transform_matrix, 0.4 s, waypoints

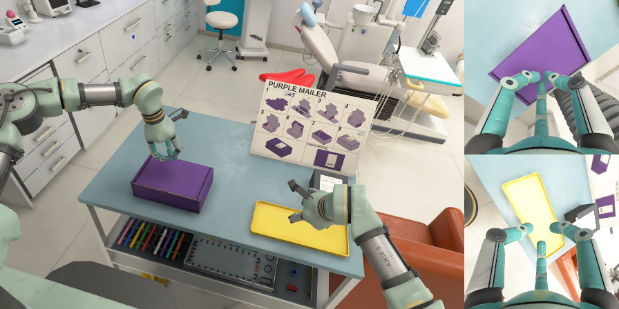R 493 -392 169, 49 18 -86, 59 -79 17, 32, tips 0 -24 146, 21 12 147, -21 11 147. L 589 42 158, 7 -21 -98, -14 -97 20, 7, tips 0 12 147, 10 -6 147, -10 -6 147. Base. Camera -13 -258 809, 71 12 -69, 25 -97 9
right matrix: 0.645 0.589 0.486 0.493 0.586 -0.790 0.180 -0.392 0.490 0.169 -0.855 0.169; gripper: 0.032; thumb: 0.000 -0.024 0.146; index: 0.021 0.012 0.147; middle: -0.021 0.011 0.147
left matrix: 0.987 -0.144 0.071 0.589 -0.127 -0.970 -0.209 0.042 0.099 0.197 -0.975 0.158; gripper: 0.007; thumb: 0.000 0.012 0.147; index: 0.010 -0.006 0.147; middle: -0.010 -0.006 0.147
base: 0.000 0.000 0.000

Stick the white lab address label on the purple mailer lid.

right matrix: 0.686 0.407 0.603 0.528 0.303 -0.913 0.272 -0.465 0.661 -0.004 -0.750 0.165; thumb: 0.000 -0.024 0.147; middle: -0.021 0.012 0.147
left matrix: 1.000 -0.018 0.025 0.626 -0.012 -0.981 -0.195 0.082 0.028 0.195 -0.980 0.158; gripper: 0.000; thumb: 0.000 0.004 0.147; index: 0.003 -0.002 0.147; middle: -0.003 -0.002 0.147
base: 0.001 0.000 0.000
